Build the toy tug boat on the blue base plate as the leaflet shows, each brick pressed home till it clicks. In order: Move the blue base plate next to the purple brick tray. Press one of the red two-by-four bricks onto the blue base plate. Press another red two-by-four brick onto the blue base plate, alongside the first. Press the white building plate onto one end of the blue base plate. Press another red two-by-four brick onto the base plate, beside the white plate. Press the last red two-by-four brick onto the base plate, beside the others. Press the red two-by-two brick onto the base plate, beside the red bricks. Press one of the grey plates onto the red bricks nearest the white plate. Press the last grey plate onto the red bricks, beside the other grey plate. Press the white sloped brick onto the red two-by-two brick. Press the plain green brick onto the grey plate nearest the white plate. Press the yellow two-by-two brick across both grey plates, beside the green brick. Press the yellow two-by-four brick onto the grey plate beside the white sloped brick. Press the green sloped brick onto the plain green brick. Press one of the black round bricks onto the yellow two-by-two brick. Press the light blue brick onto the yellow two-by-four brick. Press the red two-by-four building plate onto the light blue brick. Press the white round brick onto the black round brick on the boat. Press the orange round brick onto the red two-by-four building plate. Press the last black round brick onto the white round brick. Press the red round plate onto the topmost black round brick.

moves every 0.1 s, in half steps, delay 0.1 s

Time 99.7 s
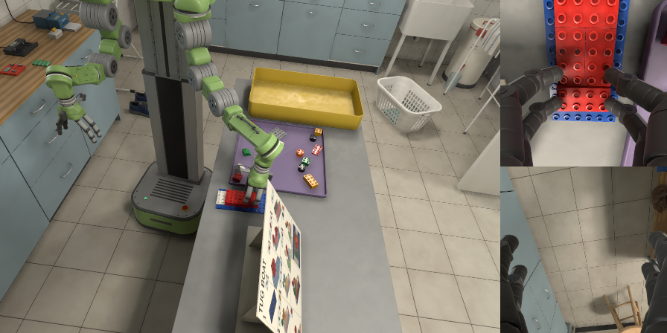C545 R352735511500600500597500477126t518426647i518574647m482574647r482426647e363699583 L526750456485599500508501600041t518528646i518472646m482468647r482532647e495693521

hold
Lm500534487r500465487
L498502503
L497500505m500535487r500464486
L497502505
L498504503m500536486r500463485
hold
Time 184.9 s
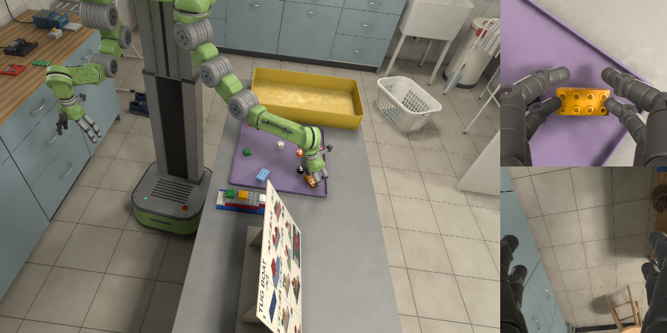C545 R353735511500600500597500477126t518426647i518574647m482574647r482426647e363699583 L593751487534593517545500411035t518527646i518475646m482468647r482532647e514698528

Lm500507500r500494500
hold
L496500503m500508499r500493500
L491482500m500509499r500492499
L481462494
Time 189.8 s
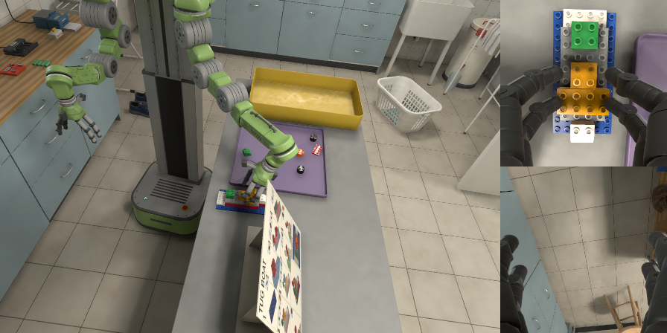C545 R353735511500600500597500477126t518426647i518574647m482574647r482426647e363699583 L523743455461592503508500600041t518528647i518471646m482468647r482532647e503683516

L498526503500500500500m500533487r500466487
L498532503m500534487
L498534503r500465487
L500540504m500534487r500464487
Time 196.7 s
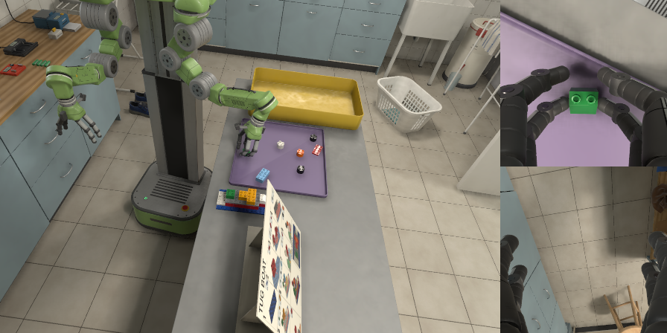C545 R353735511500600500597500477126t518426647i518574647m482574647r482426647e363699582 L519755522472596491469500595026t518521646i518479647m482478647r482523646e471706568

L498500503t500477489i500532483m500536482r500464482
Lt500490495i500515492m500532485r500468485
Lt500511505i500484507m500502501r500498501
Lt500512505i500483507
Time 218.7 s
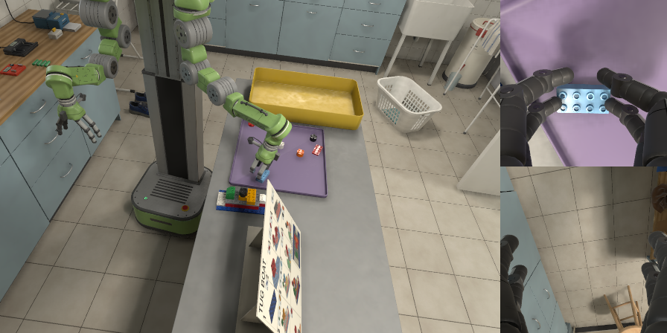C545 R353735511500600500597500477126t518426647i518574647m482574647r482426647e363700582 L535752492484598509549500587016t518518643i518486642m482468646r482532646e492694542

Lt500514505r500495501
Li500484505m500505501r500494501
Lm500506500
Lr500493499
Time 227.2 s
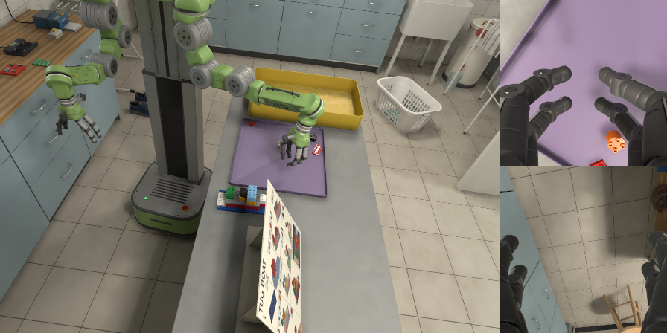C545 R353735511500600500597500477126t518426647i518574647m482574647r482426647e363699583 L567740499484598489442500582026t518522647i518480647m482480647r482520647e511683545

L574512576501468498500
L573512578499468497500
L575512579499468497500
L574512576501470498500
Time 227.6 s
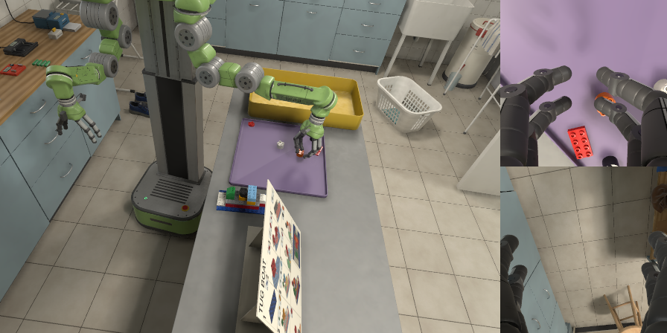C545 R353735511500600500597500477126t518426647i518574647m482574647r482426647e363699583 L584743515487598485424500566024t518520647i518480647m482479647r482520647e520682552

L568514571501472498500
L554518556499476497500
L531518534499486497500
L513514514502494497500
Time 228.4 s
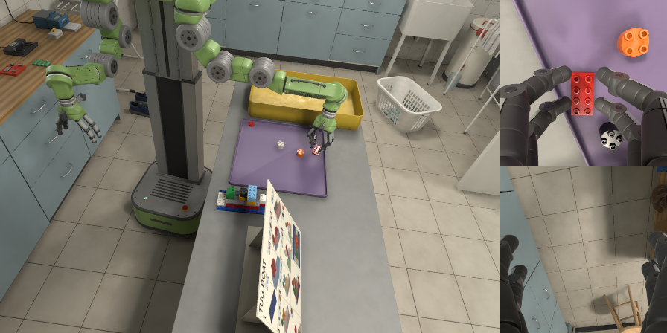C545 R353735511500600500597500477126t518426647i518574647m482574647r482426647e363699583 L600749532491598484411500546024t518520647i518480647m482479647r482520647e531680559

L501504503
L501518503497498501500e503518502
Re500500500 L501526503e503526502
L501524503
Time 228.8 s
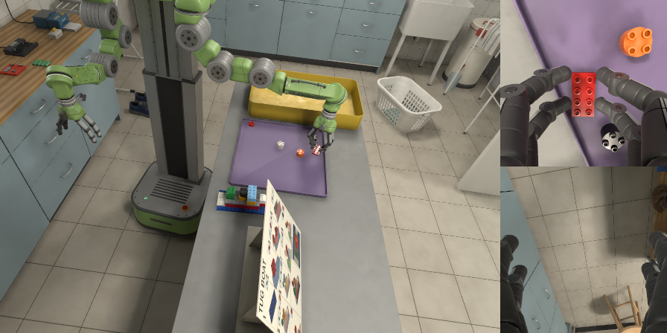C545 R353735511500600500597500477126t518426647i518574647m482574647r482426647e363699583 L601751532491598483411500545024t518520647i518480647m482479647r482520647e531682559

L499514502
L496508503
Lm500499500
hold
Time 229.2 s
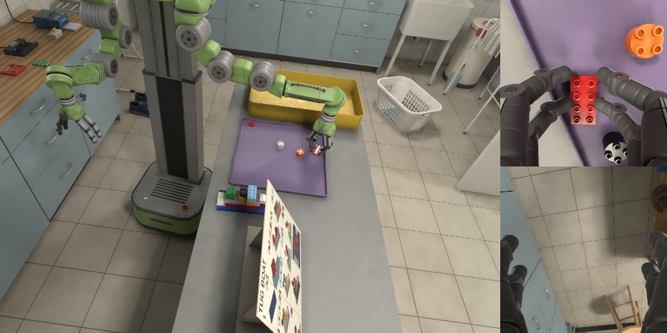C545 R353735511500600500597500477126t518426647i518574647m482574647r482426647e363699583 L601755532491598482411500545024t518520647i518480647m482481647r482520647e532684559

Lm500498500
hold
Lt500497500i500503500m500501501r500497500
Lt500494500i500506500m500503501r500494500
L499500502m500504501
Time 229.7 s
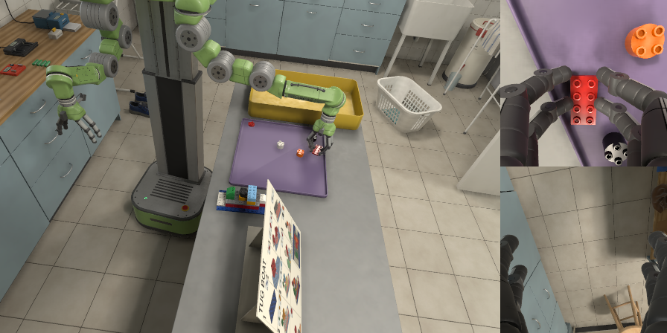C545 R353735511500600500597500477126t518426647i518574647m482574647r482426647e363699583 L601755532491598482411500545023t518519647i518480647m482481646r482520647e532684559

L499502502t500496498i500506498m500505498r500494498
Lt500499499i500501499m500503499r500497499
Lm500503499r500497499
Lt500501501r500496500
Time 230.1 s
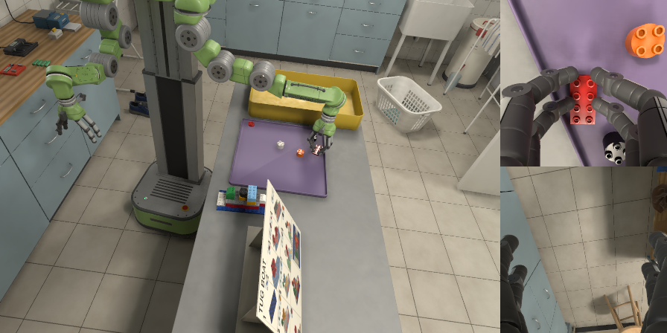C545 R353735511500600500597500477126t518426647i518574647m482574647r482426647e363699583 L601755532491598482411500545012t518514646i518486646m482483647r482517647e532684559

Lm500504500
Lr500495499
Lm500505499r500494498
Lr500494498
Lm500505498r500493498
Lm500506498
L496504503500500500500r500492498
hold
Lm500507498r500491497
L497502501r500491497
L493484496m500508498r500490497
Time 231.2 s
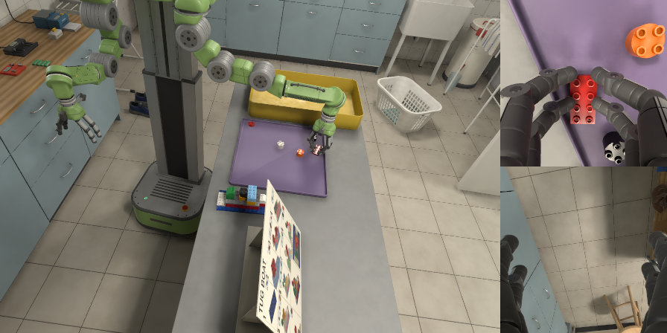C545 R353735511500600500597500477126t518426647i518574647m482574647r482426647e363699583 L601755532492598483411500545013t518515647i518486646m482483647r482517647e532684559

L485464489500498500500
L468454468500494500500m500509497r500490497
L447458447500492500500m500510496
L434466433499490502500m500511496r500490496
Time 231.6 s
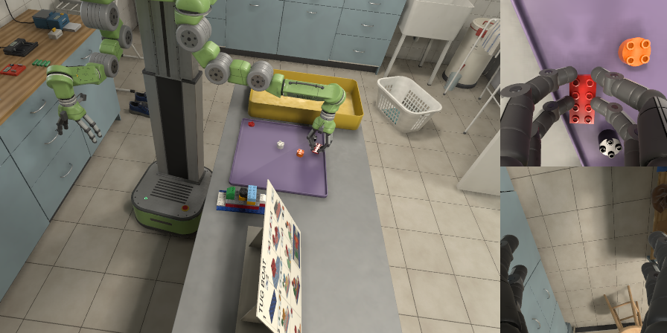C545 R353735511500600500597500477126t518426647i518574647m482574647r482426647e363699583 L598749528492598483410501543013t518515647i518486646m482482648r482516647e528684558

L428476427499490502500
L429482426499490502500m500512496r500489496e451510472
L431482427501490503500m500512495e456510473
L434482426501490503500m500513495
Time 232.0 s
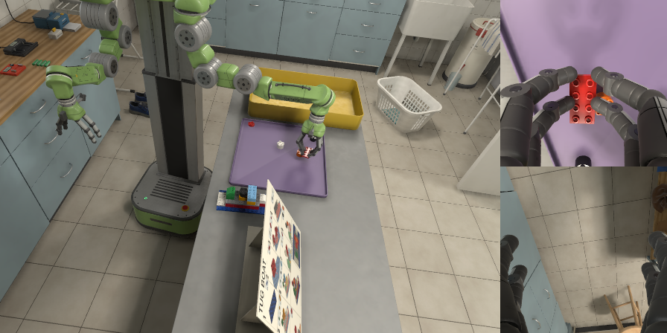C545 R352735511500600500597500477126t518426647i518574647m482574647r482426647e363699583 L584743513494598482407501536013t518515647i518486646m482483648r482516647e516686553

L431482427499490502500m500513494r500488495
L428480427499488502500m500513494
L430480428499488502500m500514494
L432480429499490502500r500487494
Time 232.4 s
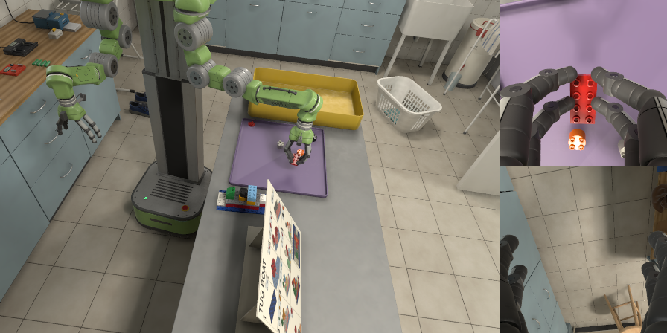C545 R353735511500600500597500477126t518426647i518574647m482574647r482426647e363699583 L569740497495598482404501528013t518515647i518486646m482483647r482517648e506686548

L433480428499490502500m500514494r500486494
L433482428499490502500m500515494
L432482429499490502500r500485494
L430480428499490502500
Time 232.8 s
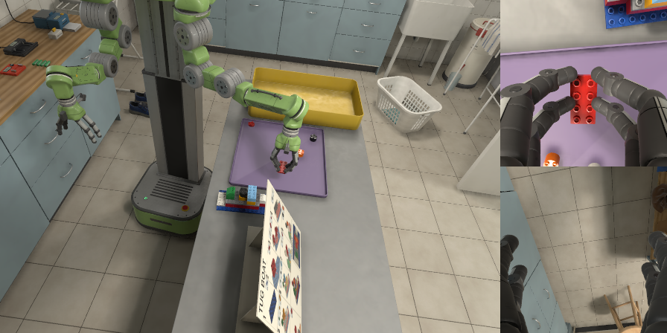C545 R353735511500600500597500477126t518426647i518574647m482574647r482426647e363699583 L554736480497598481402500520013t518515647i518486646m482483647r482517647e499684542

L430478428500490500500m500516494r500484493e475492467
L430480428500490500500e478504465
L432482429499490502500m500517494r500483493e479504463
L436484434499490502500m500517493
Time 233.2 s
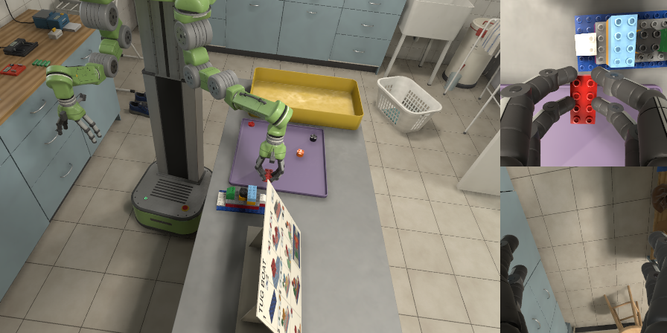C545 R353735511500600500597500477126t518426647i518574647m482574647r482426647e363699583 L539732464498598482401500512013t518515647i518486646m482483647r482517647e493683535

L444490441498490499500m500518493r500483493
L463500461498494499500r500482493
L480506482m500519492r500482492
L491506495r500481492
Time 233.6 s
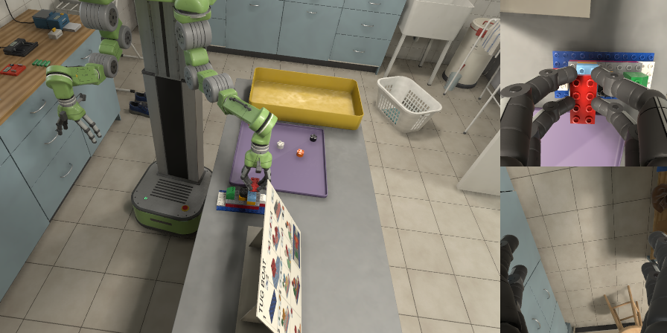C545 R353735511500600500597500477126t518426647i518574647m482574647r482426647e363699583 L528731451499598481400500506013t518515647i518486646m482483647r482517647e489682529

hold
Lm500520492
Lr500480492
L498498503m500521491r500480491
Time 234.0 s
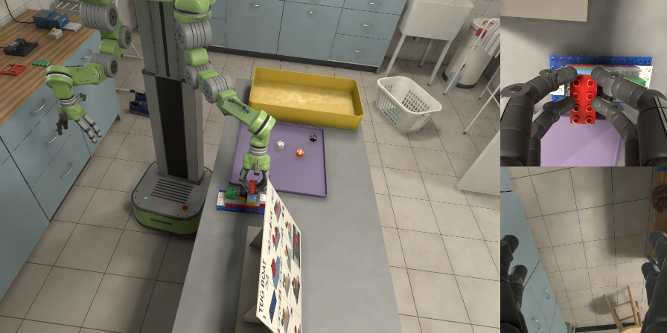C545 R353735511500600500597500477126t518426647i518574647m482574647r482426647e363699583 L527732450499598481400500506013t518515647i518486646m482483647r482517647e489682528

L498508503r500479491
L498518503499498497500m500522491
L498520503
L498516503m500522490r500478491
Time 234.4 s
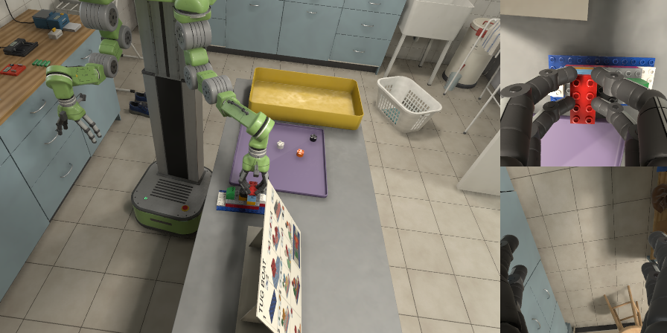C545 R353735511500600500597500477126t518426647i518574647m482574647r482426647e363699583 L527735451500598481400501505013t518515647i518486646m482483647r482517647e488684529

L498514503m500523490
L498510503m500523489r500477490
L498504503
L499500502m500524489
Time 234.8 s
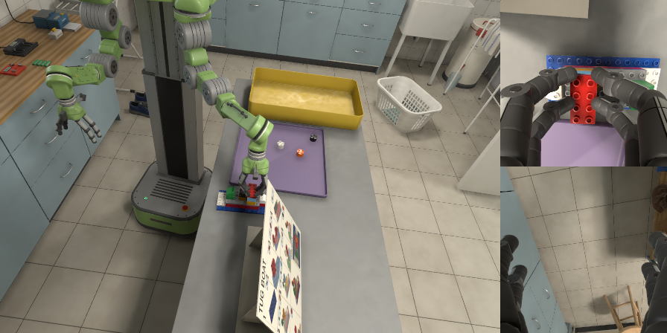C545 R353735511500600500597500477126t518426647i518574647m482574647r482426647e363699583 L527737451500598481400501505013t518515647i518486646m482483647r482517647e488685529

Lr500476489
Lm500524488
L499502502m500525488
L499512502r500475489
L499522502r500475488
L498530503m500526488r500474488
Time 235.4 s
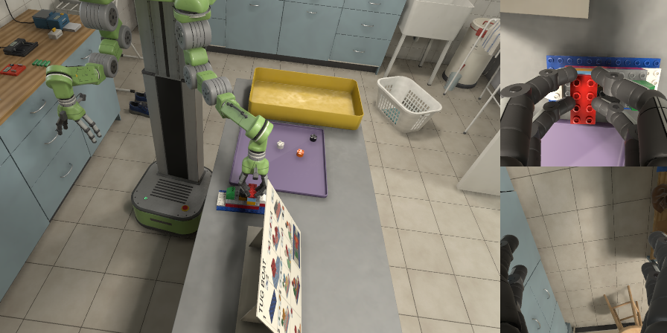C545 R352735511500600500597500477126t518426647i518574647m482574647r482426647e363699583 L527738451500598480400501505013t518515647i518486646m482483647r482517647e488686529

L499538502m500526488
L499542502m500527487r500474488
L499546502r500473488
L499548502503500499500m500528487
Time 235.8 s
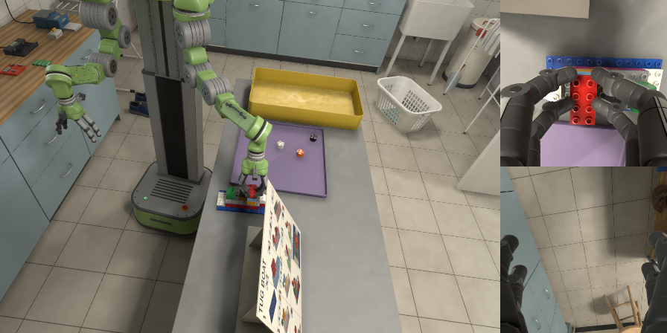C545 R352735512500600500597500477126t518426647i518574647m482574647r482426647e363699582 L526739451501598480400502505013t518515647i518486646m482483647r482517646e488686529

L499548502501500498500r500472488
L501548503503500504500m500529487
L503546502503500511500m500530487r500472489
Lm500531486
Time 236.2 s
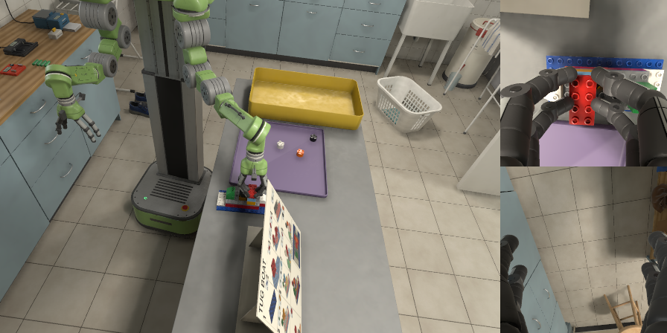C545 R352735512500600500597500477126t518426647i518574647m482574647r482426647e363699582 L526739451502598481400503504013t518515647i518486646m482482646r482516646e488687529

L501544503499500502500r500471489
L498534503500500500500m500531486r500470488
L499522502m500532486
L501510503r500470488
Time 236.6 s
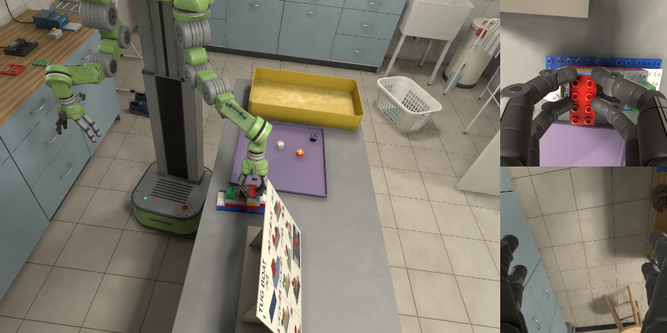C545 R352735512500600500597500477126t518426647i518574647m482574647r482426647e363699582 L526739451501598481400502505013t518515647i518486646m482482647r482516646e488686528

L501500503m500533485
L501500503m500533484r500469487
L499500502m500533483r500469486
L498500503498500499500m500533483
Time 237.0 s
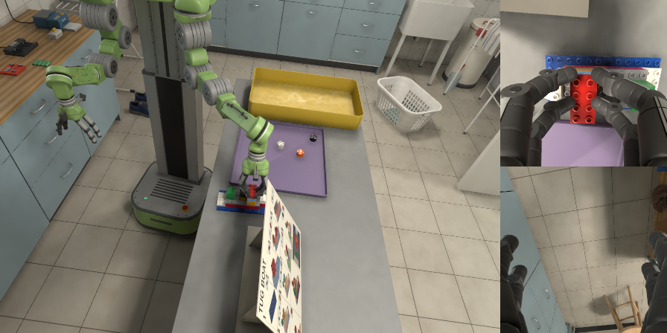C545 R353735511500600500597500477126t518426647i518574647m482574647r482426647e363699582 L527738451500598481400501505013t518515647i518486646m482483648r482516648e488685529

Lr500469485
Lt500502500i500498500m500532482r500470485
Lt500507500i500493501m500527484r500476487
Lt500512500i500487500m500520486r500483488
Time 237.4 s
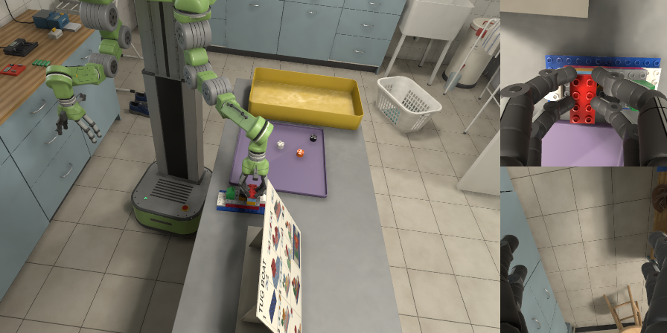C545 R353735511500600500597500477126t518426647i518574647m482574647r482426647e363699583 L527738451500598481400501505015t518516647i518485646m482483648r482516648e488685529

L499498502t500516500i500484500m500513488r500491490
L499494502t500516500i500483500m500506491r500498493
Lm500502494r500501495
L498494503m500498497r500503497
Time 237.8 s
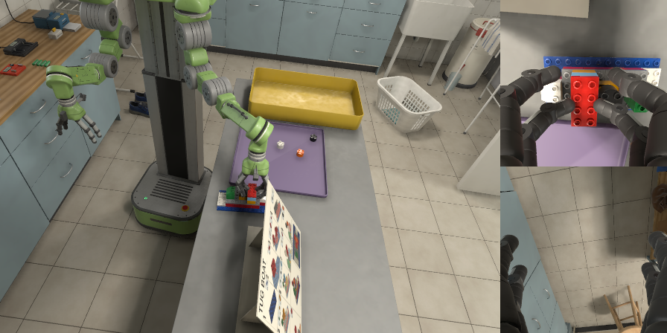C545 R353735511500600500597500477126t518426647i518574647m482574647r482426647e363699583 L527738451500598481400501505052t518534647i518467647m482483642r482520643e488685529

Lm500494500r500506500
Lm500484505r500513504
Lm500482506r500515505
Lm500486505
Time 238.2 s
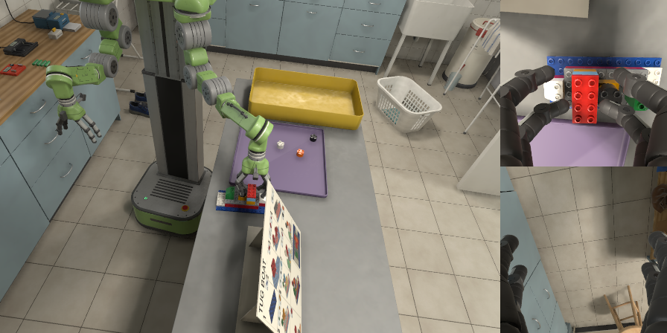C545 R353735511500600500597500477126t518426647i518574647m482574647r482426647e363699583 L527738451500598481400501505059t518537647i518463647m482474643r482528644e488685529

L498496503t500498500i500502500m500500502r500500502
L501480510500502500500t500495500i500505500m500504501r500496501
L504464521500504500500t500495500
L515468550500510500500t500495500i500505500m500504500r500495500
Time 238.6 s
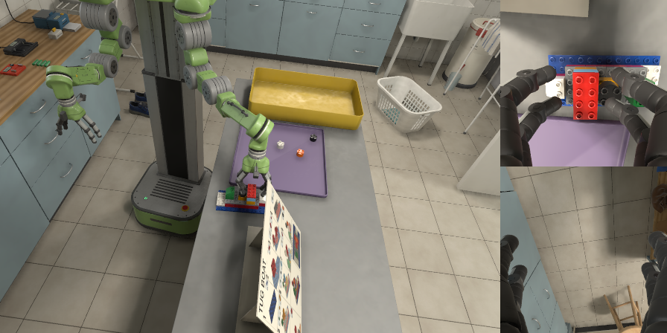C545 R353735511500600500597500477126t518426647i518574647m482574647r482426647e363699583 L527735452500598481400501506053t518534647i518465647m482469646r482532647e488685529

L526484579500514500500t500495500i500505500
Re499498497 L531500596500518500500t500495500i500505500e501522556
L534510599502520501500t500496499i500506499m500506499r500495499e503530552
Re499500497 L535514598502518501500t500499500i500502500m500501500r500499500e503534548
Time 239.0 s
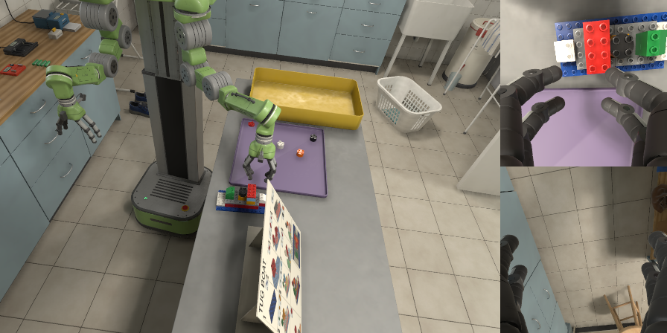C545 R353735511500600500597500477126t518426647i518574647m482574647r482426647e363699583 L533733468498598480401502517041t518528647i518471647m482472646r482528646e488686539

L533514597502518501500e502532545
Re501500498 L533514597502520501500e503532543
L534516599502520501500
L534514599502518501500
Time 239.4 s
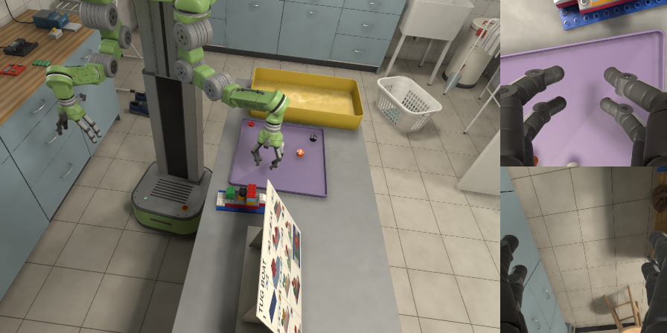C545 R353735511500600500597500477126t518426647i518574647m482574647r482426647e363699583 L541736489495598481405501531040t518528647i518472647m482473646r482527646e488693549

L534514599502518501500
L533514597502518501500
L533516597502518501500
L533514597500520500500
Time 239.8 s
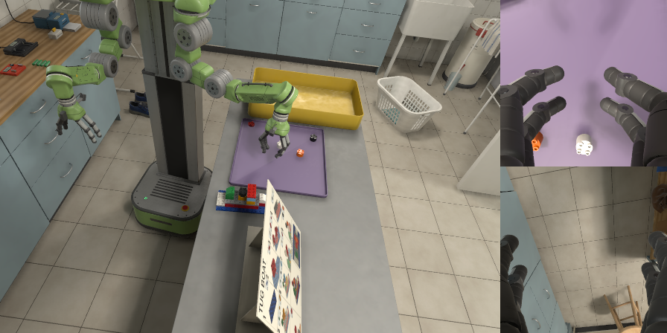C545 R353735511500600500597500477126t518426647i518574647m482574647r482426647e363699583 L548739510492598482410501543040t518528647i518472647m482473646r482527646e488696558

L533514597500520500500e513512526
L531514588503516499500
L526518579503514499500
L516520553502510501500
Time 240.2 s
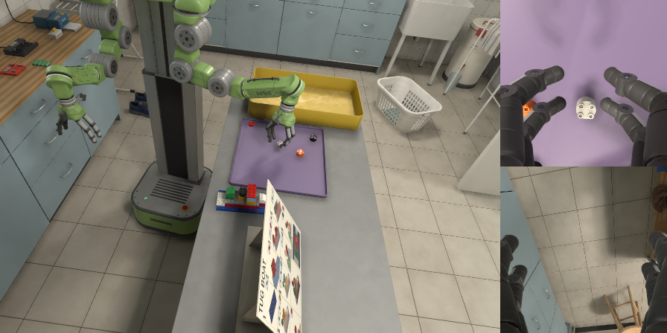C545 R353735511500600500597500477126t518426647i518574647m482574647r482426647e363699582 L555743529490598483417501555040t518528647i518472647m482473646r482527646e490698564

L508518527
L501510510501502498500
hold
hold
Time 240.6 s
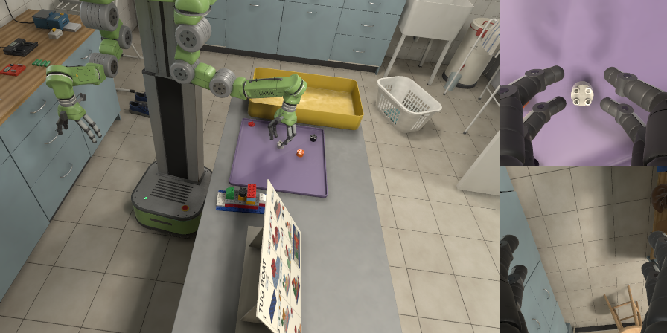C545 R353735511500600500597500477126t518426647i518574647m482574647r482426647e363699582 L557746535489598484419500559040t518528647i518472647m482473646r482527646e492700566

hold
L503520504500498500500t500497500i500502500m500502500r500498500
L504538505t500492500i500508500m500507500r500492500
L503530504t500488500i500512500m500511500r500488500
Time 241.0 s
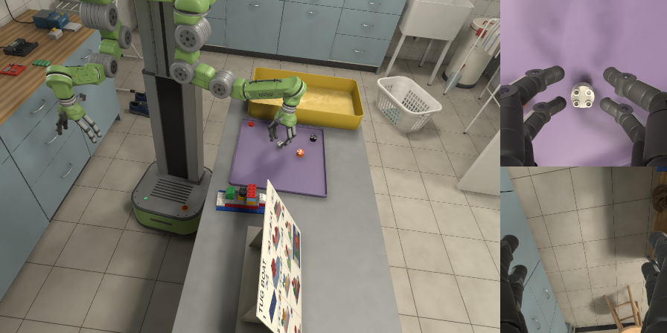C545 R353735511500600500597500477126t518426647i518574647m482574647r482426647e363699582 L557749535489598484418500558037t518526647i518473647m482474646r482526646e492701566

L500514504t500497500i500503500m500502500r500498500
L498504503t500495498i500507498m500507498r500493498
Lt500491497i500512496m500512496r500488496
L497500501t500491498m500512497r500489497
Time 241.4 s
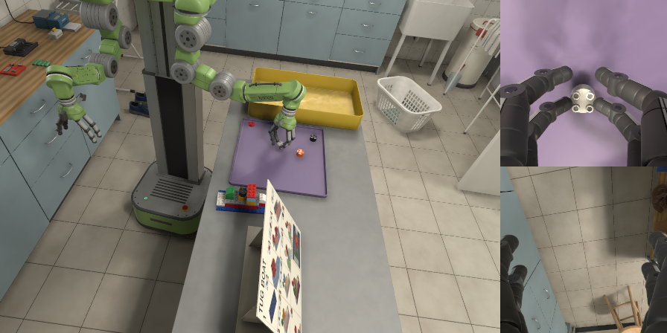C545 R353735511500600500597500477126t518426647i518574647m482574647r482426647e363699582 L558752535489598484418500558019t518517646i518483646m482481646r482518646e492703566

Lt500494498m500511497r500489497
Lt500498499
hold
hold
L494480494500498500500
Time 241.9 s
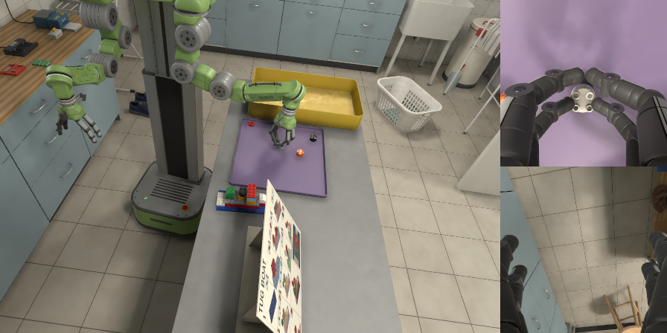C545 R353735511500600500597500477126t518426647i518574647m482574647r482426647e363699582 L558752535489598484418500558001t518509643i518493643m482482646r482517646e492703566

L489458482500496500500
L477450455500490500500
L465456428499486502500
L457466414499484502500
